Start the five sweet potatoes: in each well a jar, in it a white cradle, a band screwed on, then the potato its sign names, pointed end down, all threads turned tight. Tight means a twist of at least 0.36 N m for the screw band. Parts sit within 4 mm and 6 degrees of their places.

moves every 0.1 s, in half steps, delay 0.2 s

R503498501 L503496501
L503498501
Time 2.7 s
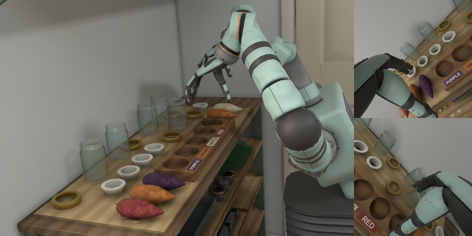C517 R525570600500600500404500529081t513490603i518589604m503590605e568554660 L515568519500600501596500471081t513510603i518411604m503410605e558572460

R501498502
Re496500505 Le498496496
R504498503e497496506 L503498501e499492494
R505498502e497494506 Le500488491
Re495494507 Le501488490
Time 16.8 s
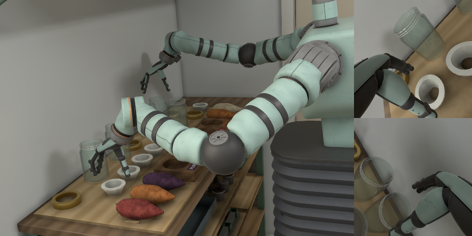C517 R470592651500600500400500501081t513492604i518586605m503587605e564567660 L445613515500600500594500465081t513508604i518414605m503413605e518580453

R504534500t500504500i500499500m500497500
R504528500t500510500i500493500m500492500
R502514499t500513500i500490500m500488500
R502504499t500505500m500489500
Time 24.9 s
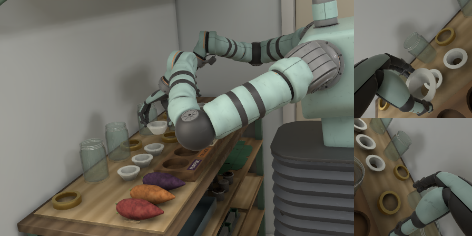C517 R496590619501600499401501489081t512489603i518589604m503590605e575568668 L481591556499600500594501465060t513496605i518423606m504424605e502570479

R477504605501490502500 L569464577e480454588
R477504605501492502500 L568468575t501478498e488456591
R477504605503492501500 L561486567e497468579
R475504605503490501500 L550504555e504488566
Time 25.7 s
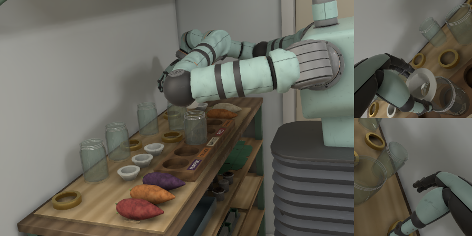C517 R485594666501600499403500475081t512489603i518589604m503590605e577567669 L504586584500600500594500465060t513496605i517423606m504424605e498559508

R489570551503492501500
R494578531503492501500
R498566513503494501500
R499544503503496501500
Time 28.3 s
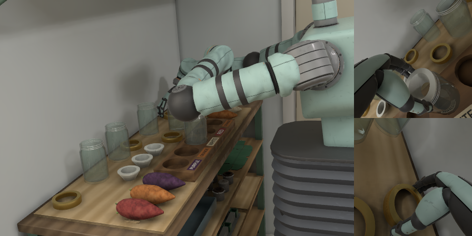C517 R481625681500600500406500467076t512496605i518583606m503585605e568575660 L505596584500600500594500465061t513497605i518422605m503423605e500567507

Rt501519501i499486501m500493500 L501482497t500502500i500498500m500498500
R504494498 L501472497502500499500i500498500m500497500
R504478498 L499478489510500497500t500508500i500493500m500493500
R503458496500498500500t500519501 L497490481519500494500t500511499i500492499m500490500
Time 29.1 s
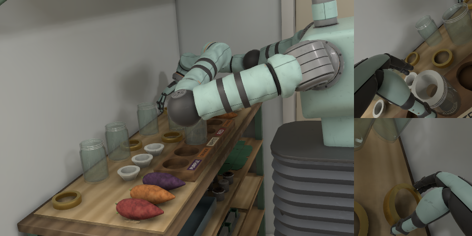C517 R481615681500600500408500460072t512498605i518581606m503581605e567570661 L504591580506599516594500465081t513509604i518412605m503411605e501574495

R508416473500462500500 L492512473536500487500i500497499
R512422459500462500500 L494518476536500487500
R517436443500462500500 L496522480536500487500
R521450430499462498500 L496526484536500487500
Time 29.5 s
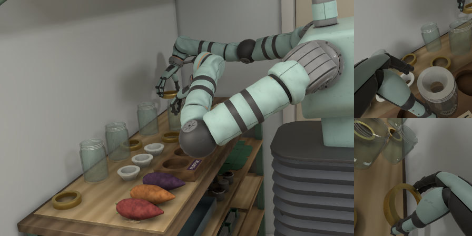C517 R482598677500600500423500436072t512498605i518581606m503581605e562560660 L501594575516590542594500465081t513510603i518414605m503411605e510588479

R523466421499462498500 L499528489536500487500
R523480417499462498500 L501528493535500485500
R522490415497462499500 L501528497535500485500
R521494413497462499500 L502528499536500487500
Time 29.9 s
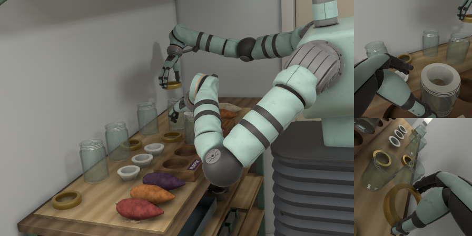C517 R486588662500600501445500417072t512498605i518581606m503581605e563563661 L501599573524573564594500465081t513510603i518412605m503411605e523599467

R523494412499462498500 L503528501536500487500
R523494412499462498500 L504528503534500486500
R523496412497462499500 L506522506527498490500
R524496414497462499500 L506516511518498495500
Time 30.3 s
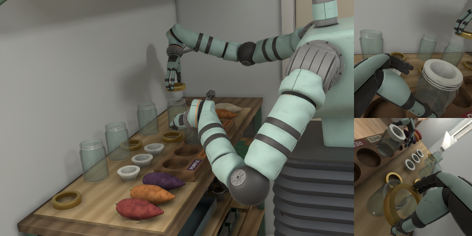C517 R490587644500600501471501404072t512498605i518581606m503581605e562566659 L501606573531551580593500464081t513510603i518412605m503411605e536608463

R524496414499462498500 L512516526
R521494413499462498500 L515518537502500499500t500498501i500503501m500503500
R521494413499462498500 L516514539t500496501i500505501m500505500
R522494415499462498500 L515512533t500496501i500505501m500505500
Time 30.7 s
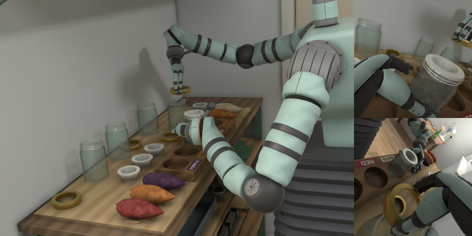C517 R495586626500600501499501400072t512498605i518581606m503581605e559567655 L502610577532541586594500465081t513510603i518412605m503411605e540612467

R524494414497462499500 L510506518t500495501i500501500m500505500
R525494416498462501500 Lt500499500i500497499m500505500
R523494417500462500500 Lt500501500m500505500
R523496420500462500500 Lm500505500
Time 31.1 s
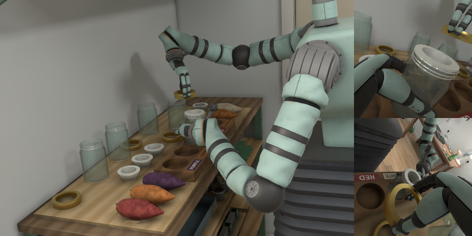C517 R499585607500600500528500404072t512498605i518581606m503581605e554566648 L504612583532540586594500465079t513508604i518415606m503417605e542615472

R522502422497464499500 Lt500497501i500502500m500501500
R521508430497466499500 Lt500489503i500507502m500504501
R516514450500474500500 Lt500481503i500511502m500506500
R512516471500482500500 Lt500482502i499511502m500507500
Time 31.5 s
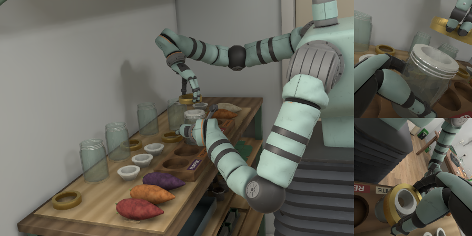C517 R503586589500600500554500416072t512498605i518581606m503581605e548565639 L504613583532541586594500465077t513507604i518415605m503419605e542615472

R508510489 L506496503t500482502i499511502m500509500
R504502500 Li500511502m500510500
hold
Lt501484502
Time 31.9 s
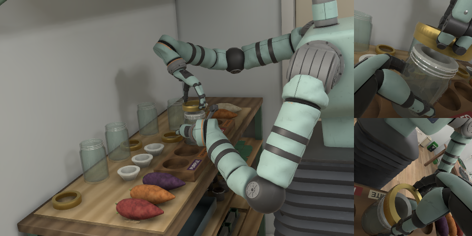C517 R505589583500600500564500423072t512498605i518581606m503581605e546566636 L504612583532541586594500465071t512502605i517417606m503419605e542615472

hold
hold
R504498503t500518501
R506498506
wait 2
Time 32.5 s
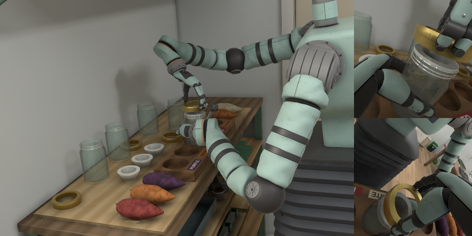C517 R505589584500600500563500423072t512497605i518581606m503581605e547566636 L504612583532541586594500465072t512503605i518418606m503420605e542615472

R504498503
R502504504
R502512504
R504518503
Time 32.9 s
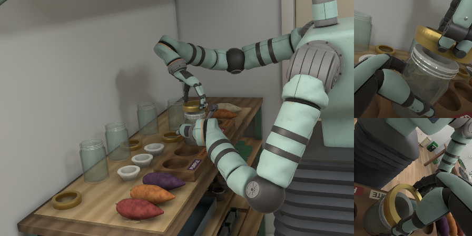C517 R505590584500600500563500423072t512497605i518581606m503581605e547567636 L504612583532541586594500465072t512503605i518418606m503420605e542615472

R503518501
R503514501
R503508501501508502500t501517501m501495500
R504502503501546502500e522540515
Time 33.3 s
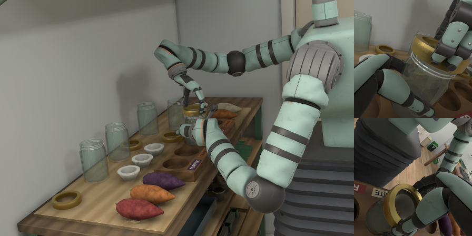C517 R505594584501600500563500423072t512497605i518581606m503581605e548570636 L504612583532541586594500465072t512503605i518418606m503420605e542615472

R504500503500586500500
R505500504500606500500
R505500504500612500500e554556537
R505500504501612502500
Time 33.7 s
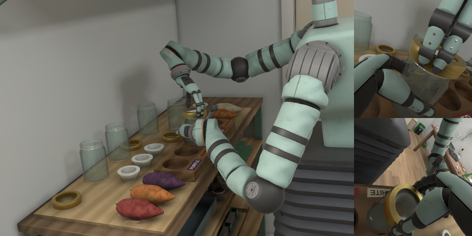C517 R505595584500600501524500403072t511497605i518581606m503582605e555579642 L504613583532541586594500465071t512503605i518418606m503420605e542615472

R504500503501612502500e542532527
R504500503500610500500
R504500503500610500500t503516502m500494501e513504511
R505500502501610502500
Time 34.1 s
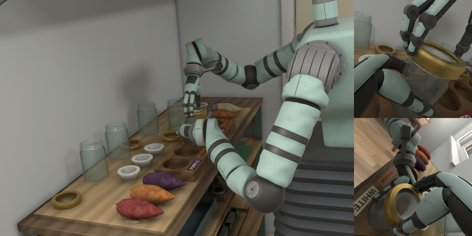C517 R505595584500600500444500417072t511498605i518582605m503582605e564586648 L504612583532541586594500465071t512503605i518418606m503420605e542615472

R505500502502610499500e476478490
R505500502502610499500
R504500500502612499500
R504500495502610499500e427382474 Lt502483502i499510502
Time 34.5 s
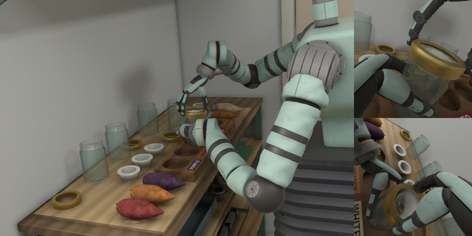C517 R505595584501600499401500486072t512498605i518582605m503582605e560582646 L504612583532541586594500465071t512503605i518418606m503420605e542615472

R504500498502602499500t502511501i499490501m500495500e427322474
R503498505502564499500t502504501i500496501m500498500e457362480
R504494507502522499500t501499500i501500500m501500500
R503494505500490500500t501499500i500502500m500502500e505494509
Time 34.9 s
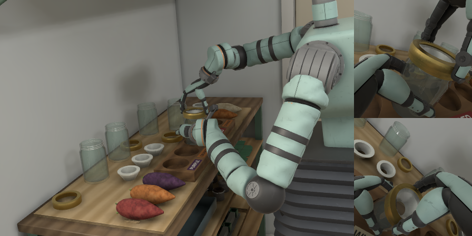C517 R505595584500600500418500558072t511498605i518582605m503582605e547554641 L504612583532541586594500465072t512503605i517417606m503420605e542615472

R502496504500466500500t501499500i500502500m500503500e516526521
R503498501500438500500t500499500i500503500m500503500
R503502501500414500500t500497499i500505499m500505500
R504500503500402500500t500496499
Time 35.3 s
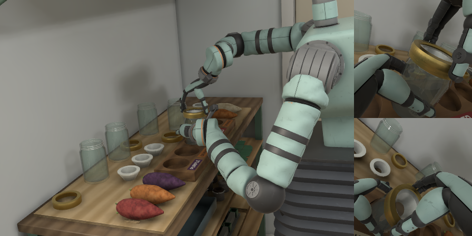C517 R505595584500600500411500546077t512495605i518585605m503584605e550559646 L504612583532541586594500465072t513503605i517417606m503420605e542615472

R504498503500400500500
R503498501498400501500
R501498502498400501500e534536520
R501498502498400501500
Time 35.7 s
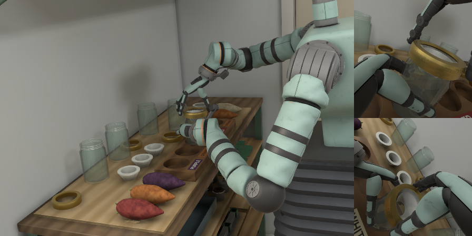C517 R505596584501600501403501475081t512491604i518589604m503588605e561572655 L505612583532541586594500465072t513503605i517418606m503421605e542615472

R502498499498400501500
R502496499498400501500e488506482
R502496499498400501500
R502496499500400500500e462494459
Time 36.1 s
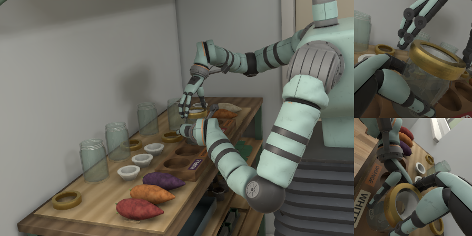C517 R505596585501600500447501415081t512490604i518589604m503589605e562575654 L505612583532541586594500465072t513504605i517418606m503421606e542615472

R502498499501400502500
R502496499501400502500e450474445
R502496499500404500500t500502501i500494501m500498500
R504496498500428500500t500507501i500492501m500492500
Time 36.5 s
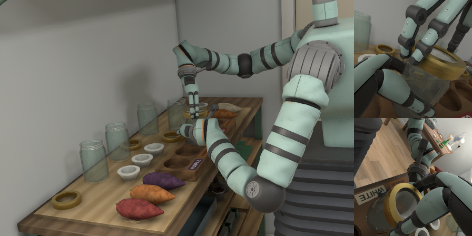C517 R505596585500600500520500402081t512490604i518589604m503589605e553572645 L505613583532541586594500465072t513504605i517418606m503421606e542615472

R504496498500456500500t500510501i500493501m500489500 Lt500482502m500507500
R504496500501478502500t500507501i500499500m500495500
Rt500498500i500499500m500501500
Rt500504501i500494501m500499500
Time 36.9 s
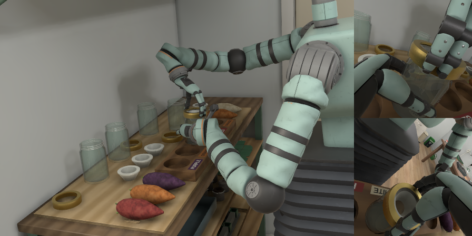C517 R505595584500600499562499422076t513494604i518583605m503581605e548567638 L505613583532541586594500465072t513504605i517418606m503421606e542615472

Rt499510502i500488502m501495500
R503498501500508500500t500517503i500486502m501493500
R503498501502546499500
R503500501502588499500t501518503i500487501m500493500
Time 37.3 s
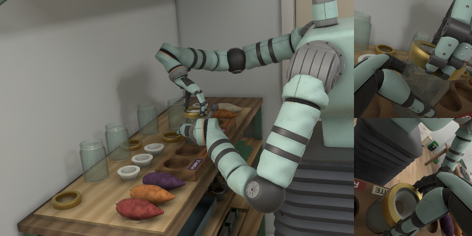C517 R505595584500600500563500422074t513495605i518581605m503581605e548567639 L505612583532541586594500465072t513504605i517418606m503421606e542615472

R504500503500608500500t503518503e555548555 Lt499482502i501509502
R502500504498610501500
R502500504498612501500t504518503i499487501
R503500501498612501500e542518539 L502498499
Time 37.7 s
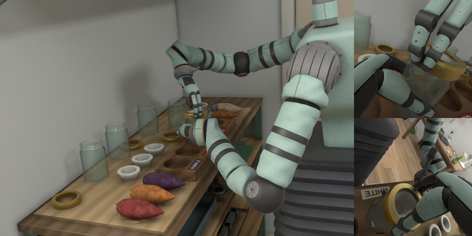C517 R505595584500600501504501400073t512495605i518581606m504580605e558575649 L505612583532541586594500465072t512504605i517418606m503421606e542615472

R502500499498612501500
R502500499498612501500e509496513
R504500498499610503500
R504500498499610503500
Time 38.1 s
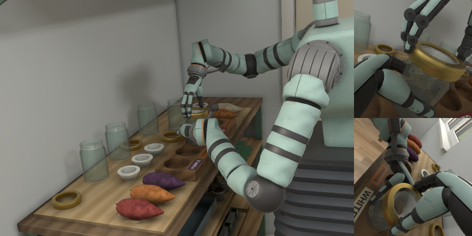C517 R505596585501600501428501431073t513495605i518581606m504580605e563575656 L505613583532541585594500465072t512504605i518418606m503421606e542615472

R503500496498612501500
R501500497500612500500
R501500497501612502500
R503500496501604502500t502514503i500491501m499496500
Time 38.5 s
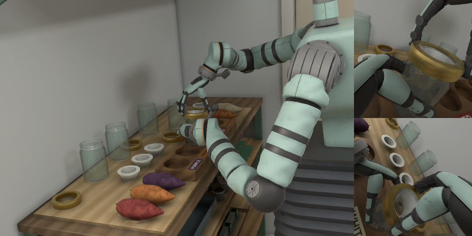C517 R505596585501600500400501507073t512495605i518580606m504580605e554566650 L505613583532541585594500465072t512504605i518418606m503421606e542615472

R502496499501564502500t501505501i500497500m500499500
R500496500503520501500t501500500i500501500m500501500
R503496501501488502500t501500500i500502500m500502500
R503496501500468500500t501499500i500503500m500502500
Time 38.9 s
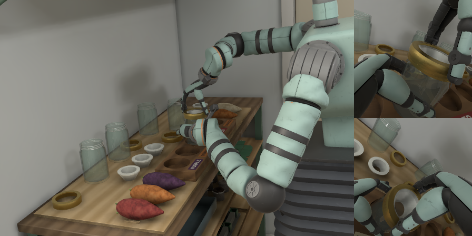C517 R505596584500600500421501561074t511494604i518580605m503580605e547551641 L505613583532540586594500465072t512504605i518418606m503421606e542615472

R503498501500438500500t501498499i500502500m500503500
R504500500498414501500i500504500m500504500
R504500503498404501500i500504499m500505500
R504498503499400503500t500498500i500504499m500505500
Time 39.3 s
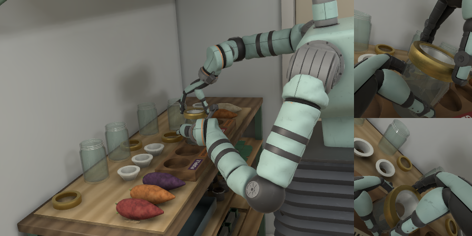C517 R505596584501600500405501530079t512492604i518584605m503583605e553565648 L505613583532541586594500465072t512504605i518418606m503421606e542615472

R503498501499400503500m500504500
R502498499498400501500
R502498499497400499500e518518508
R500496500498400501500
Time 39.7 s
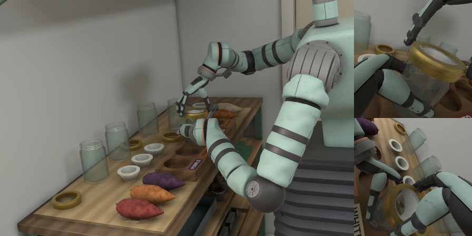C517 R505596585500600501410501457081t512490603i518589604m503589606e563574656 L505613583532541586594500465072t512504605i518418606m503421606e542615472

R500496500498400501500e485506481 Lt501481502
R502496499500400500500
R502496499500400500500
R502498499500400500500
